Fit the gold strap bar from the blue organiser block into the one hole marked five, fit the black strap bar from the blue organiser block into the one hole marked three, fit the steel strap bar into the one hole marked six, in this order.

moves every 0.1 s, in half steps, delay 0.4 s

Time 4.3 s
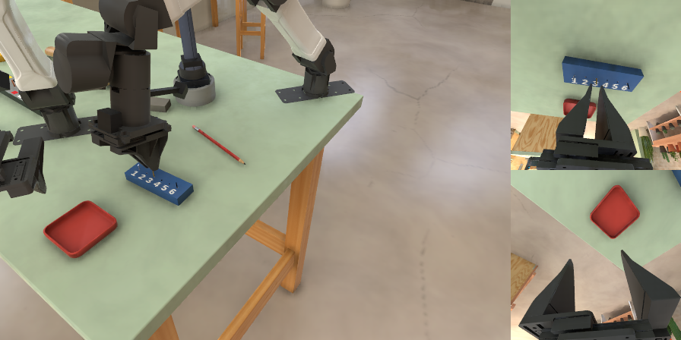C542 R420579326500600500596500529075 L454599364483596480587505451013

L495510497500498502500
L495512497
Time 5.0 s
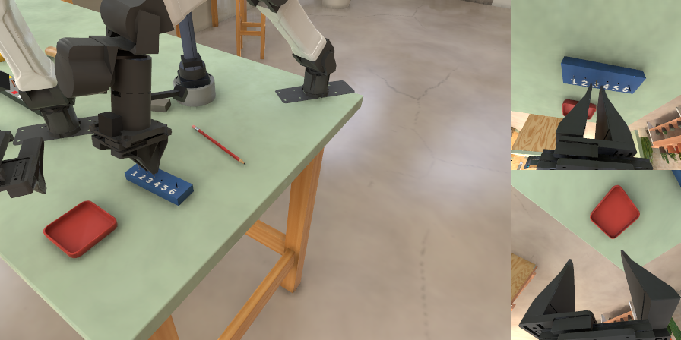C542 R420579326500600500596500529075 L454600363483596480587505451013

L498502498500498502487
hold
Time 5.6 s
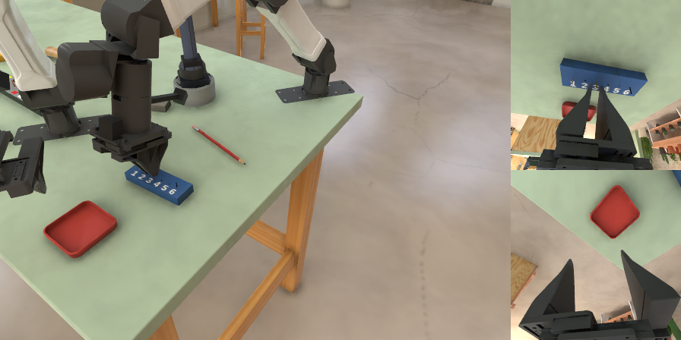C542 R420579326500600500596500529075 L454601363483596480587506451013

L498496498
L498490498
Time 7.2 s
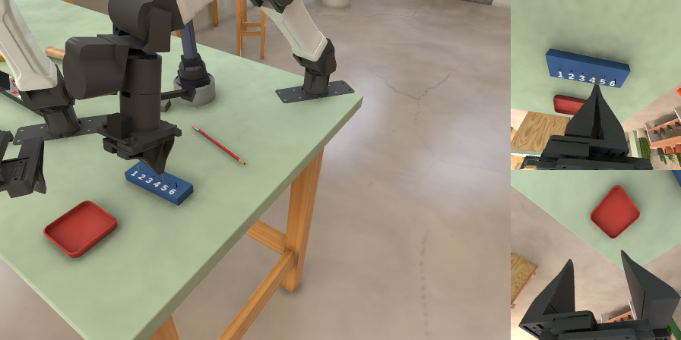C542 R420579326500600500596500529075 L459598360482596480587506452000

hold
hold
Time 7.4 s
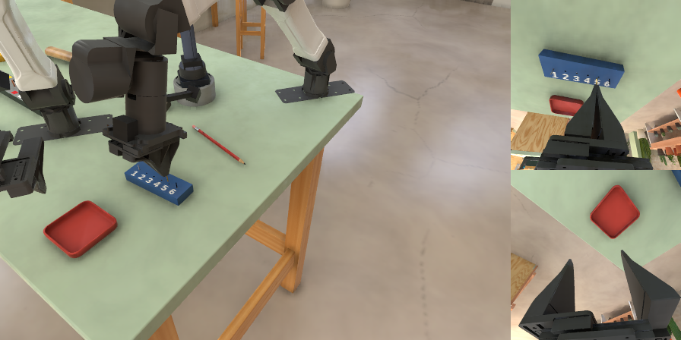C542 R420579326500600500596500529075 L461598359482596481587506452000

L497498496
hold
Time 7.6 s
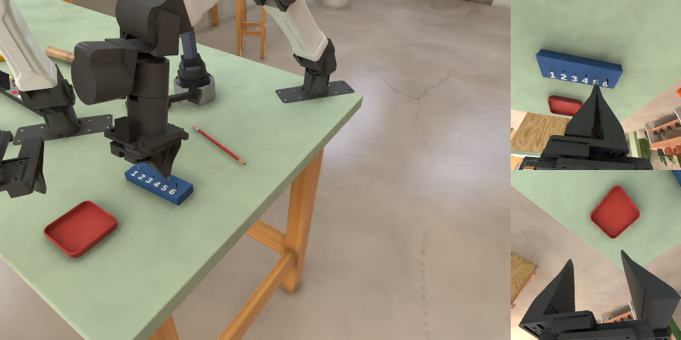C542 R420579326500600500596500529075 L462598359482596481587506452000

L497500496
L498506498
L498508498
L500510498
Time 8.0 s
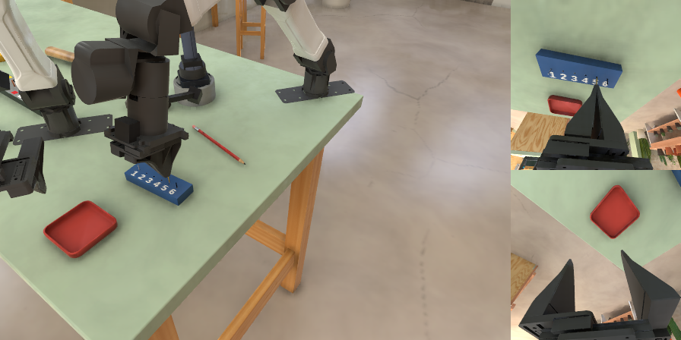C542 R420579326500600500596500529075 L462598359482596481587506452000

hold
hold
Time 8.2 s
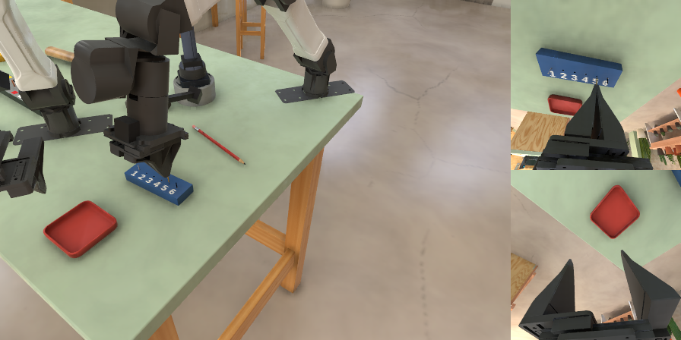C542 R420579326500600500596500529075 L461598359482596480587506452000

L498498500500500500500
L498492500500498502500
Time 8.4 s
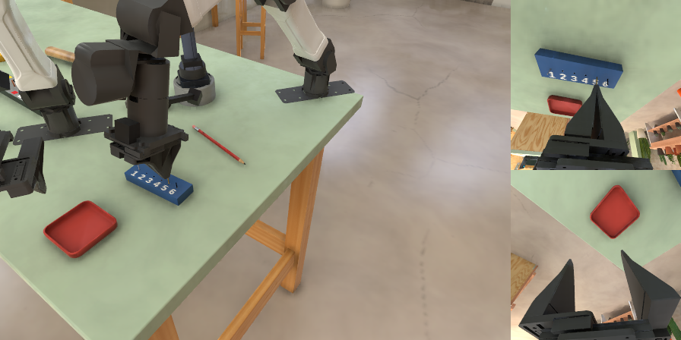C542 R420579326500600500596500529075 L461599358482596480587507452000

L498492500
hold
L498498500500498500500
L498502500
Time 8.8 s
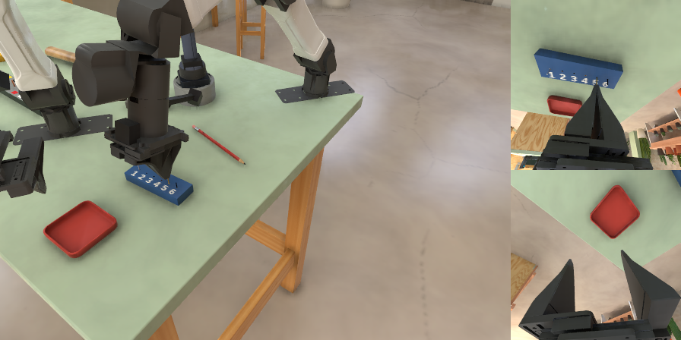C542 R420579326500600500596500529075 L461599358482596480587507452000

L500506500
L500510500
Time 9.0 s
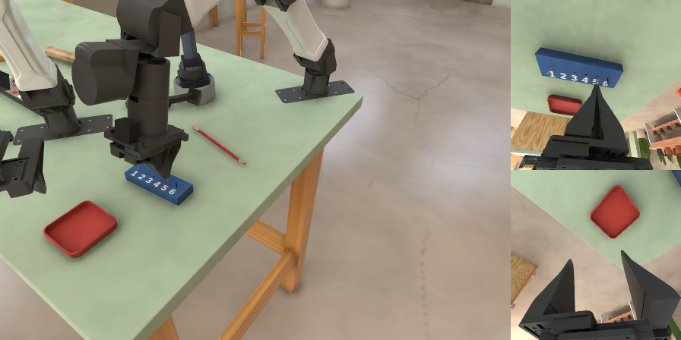C542 R420579326500600500596500529075 L461598358482596480588507452000

hold
hold
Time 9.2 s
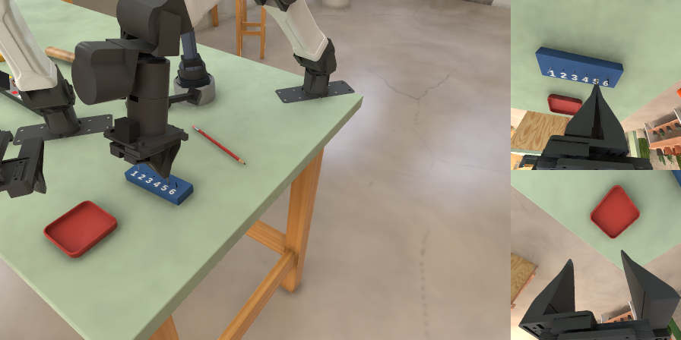C542 R420579326500600500596500529075 L461598358482596480588507453000

L500498500500500500500
L500492500
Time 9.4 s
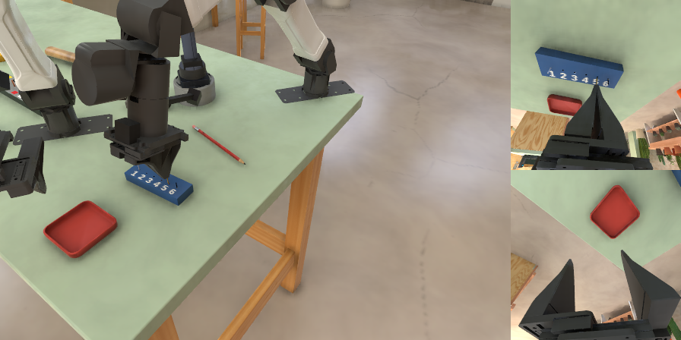C542 R420579326500600500596500529075 L461599358482596480588507453000

L500490502
hold
L500500500
L500506500
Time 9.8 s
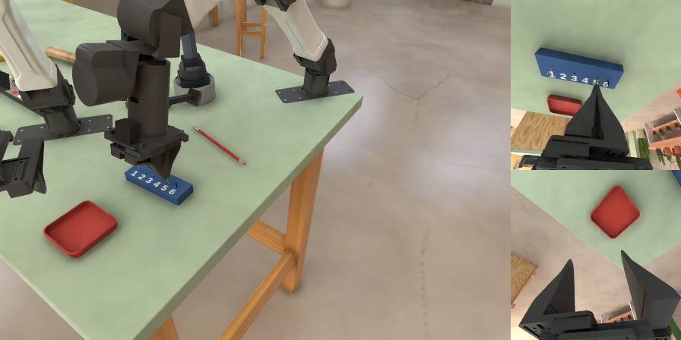C542 R420579326500600500596500529075 L461599359482596480588507453000

L500508500
L500510500
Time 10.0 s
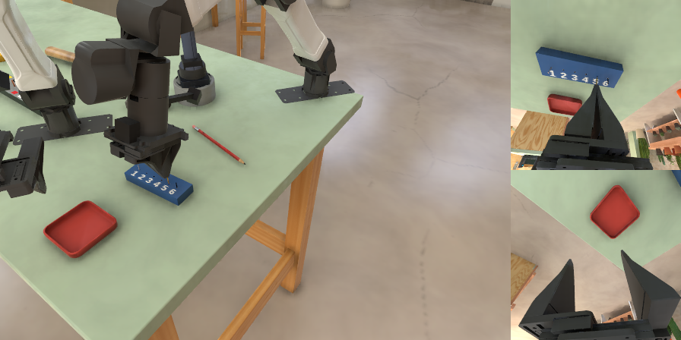C542 R420579326500600500596500529075 L461598359482596480588507453000

hold
hold
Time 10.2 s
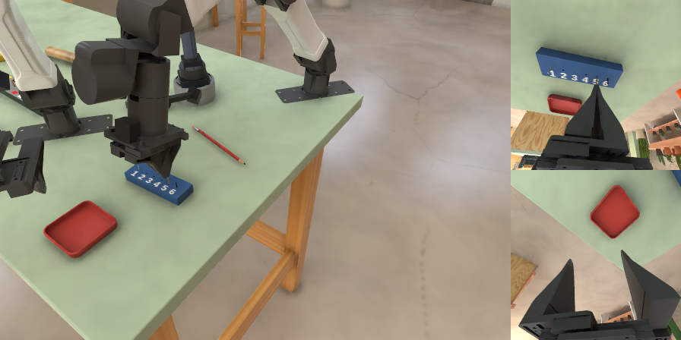C542 R420579326500600500596500529075 L461598359482596480588507453000

hold
L500504500
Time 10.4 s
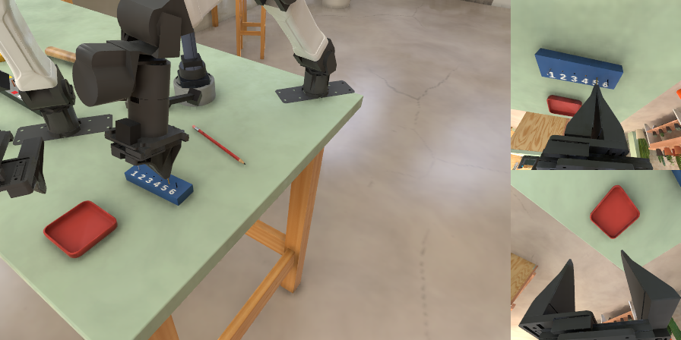C542 R420579326500600500596500529075 L461599359482596480588507453000

L500510500
L500512500
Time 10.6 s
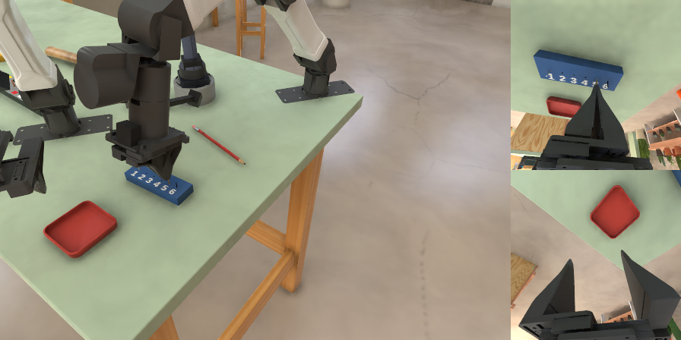C542 R420579326500600500596500529075 L461600359482596481588507453000

L498508500
L498506500
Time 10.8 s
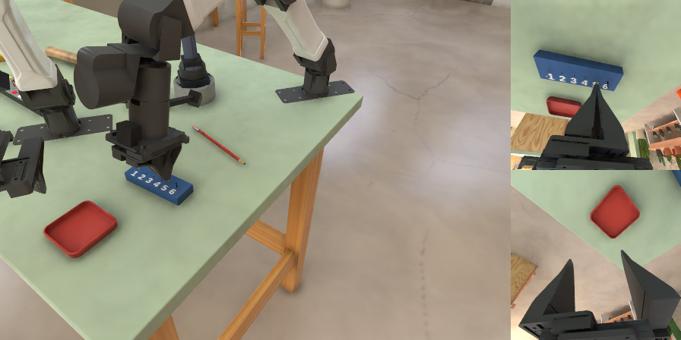C542 R420579326500600500596500529075 L461600359482596480588507453000

hold
hold
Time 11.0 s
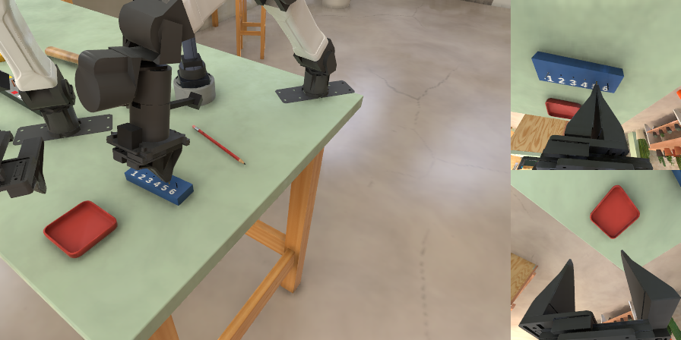C542 R420579326500600500596500529075 L461601359482596480588507453000

L500504500500500500513
hold
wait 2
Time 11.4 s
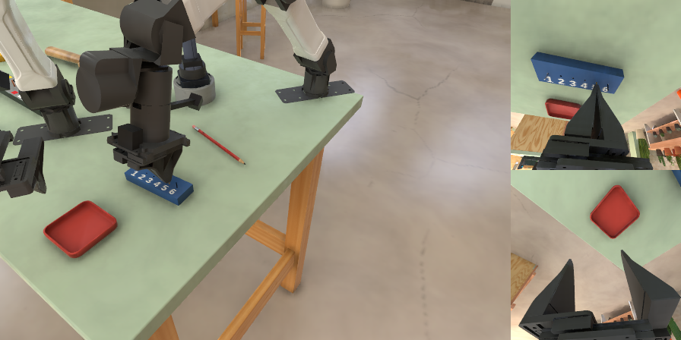C542 R420579326500600500596500529075 L461602359482596480588507453000

L498498498
L500492498
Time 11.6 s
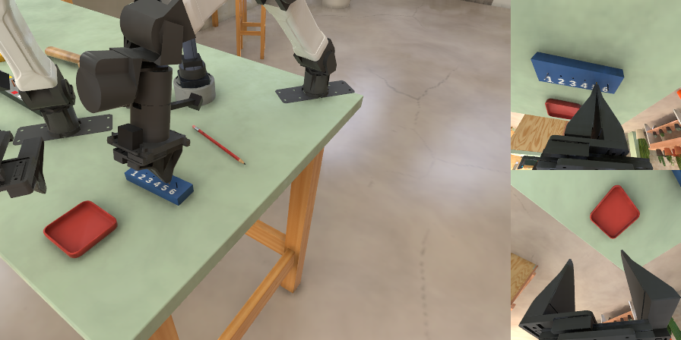C542 R420579326500600500596500529075 L461602359482596480588507453000

L499484496
L500478498
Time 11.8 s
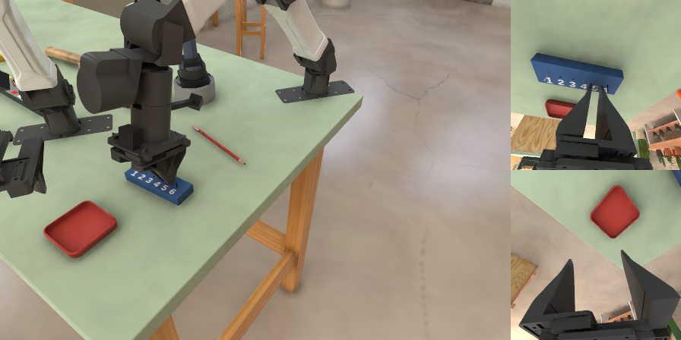C542 R420579326500600500596500529075 L461602359482596480588507453013

L500480498
L502486500
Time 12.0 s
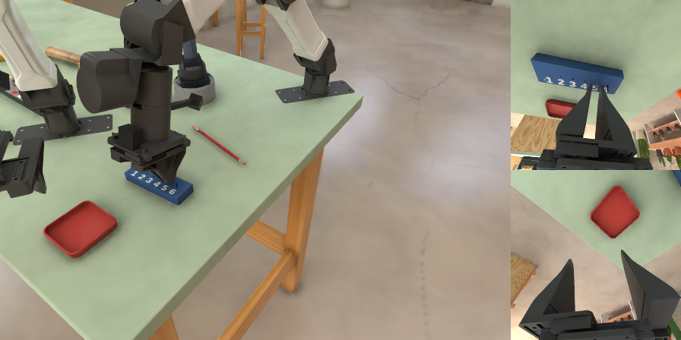C542 R420579326500600500596500529075 L461601359482596480588507453013

L504492499
L508498498500502500500
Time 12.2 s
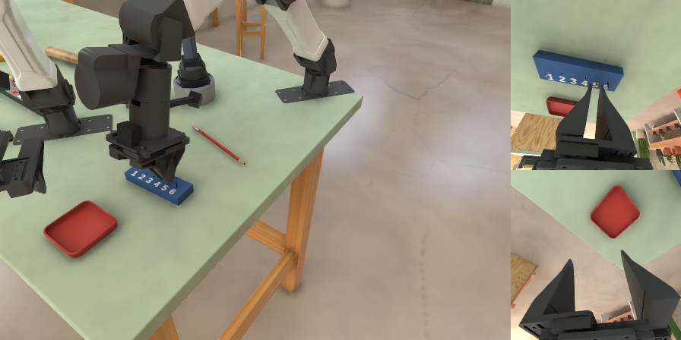C542 R420579326500600500596500529075 L461600359482596480588507453013

L511502496
L513502493
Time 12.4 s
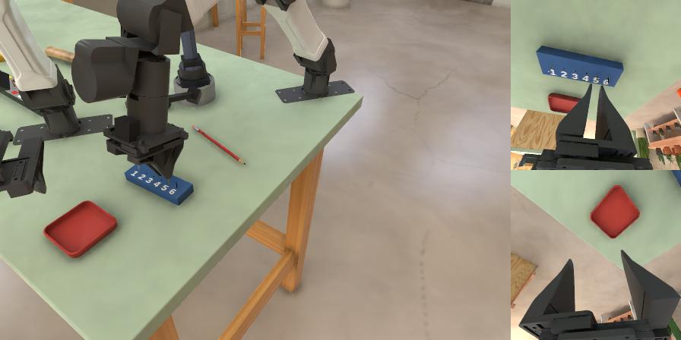C542 R420579326500600500596500529075 L461598358481596480588507453013

L512500491498502500500
L511500494
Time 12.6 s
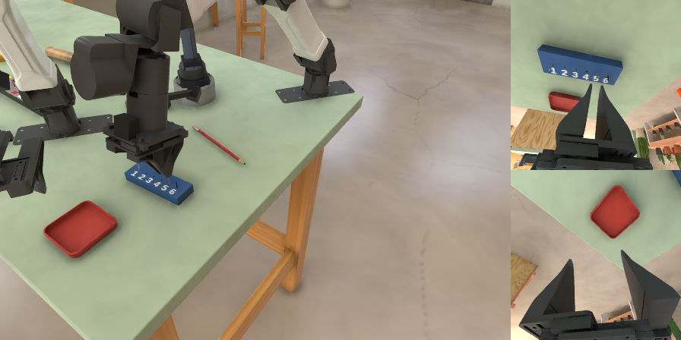C542 R420579326500600500596500529075 L461597358481596480588507453013

L509502494498502502500
L505504497
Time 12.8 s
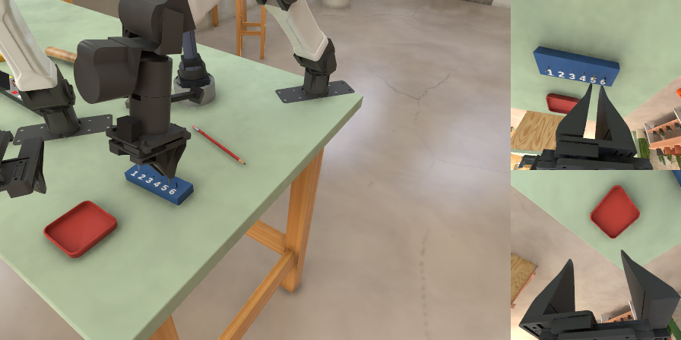C542 R420579326500600500596500529075 L462598358482596480588507452013

L502502498
hold
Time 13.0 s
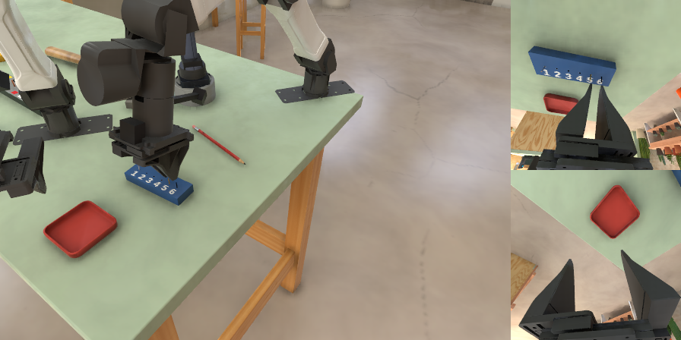C542 R420579326500600500596500529075 L464598357482596480588507452013

hold
L500502498498504500500
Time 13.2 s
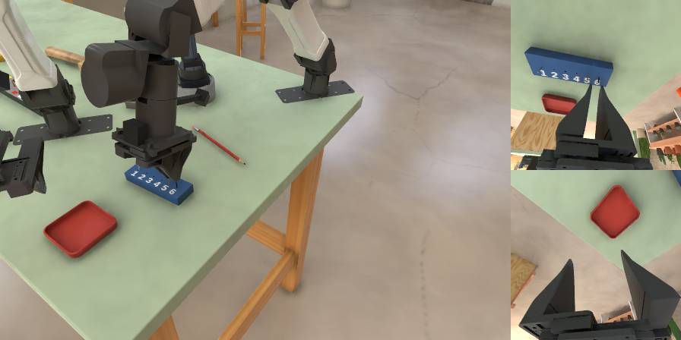C542 R420579326500600500596500529075 L465598357481596480587507452013

L499506496496506501500
L499510496
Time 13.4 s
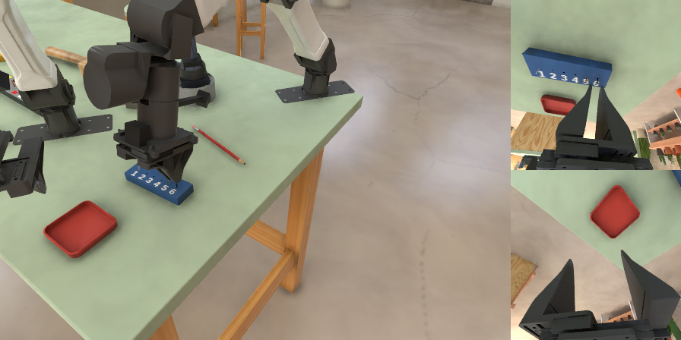C542 R420579326500600500596500529075 L465599357481596480587507452013

L499512496498504500500
L500510498
L499508496
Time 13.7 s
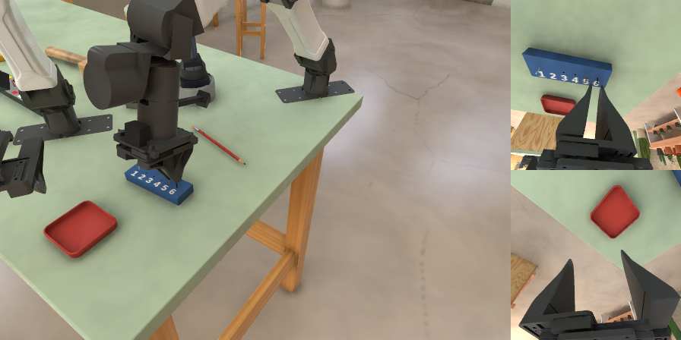C542 R420579326500600500596500529075 L465599357481596480587507452013

L500506498
L500504500500502500487
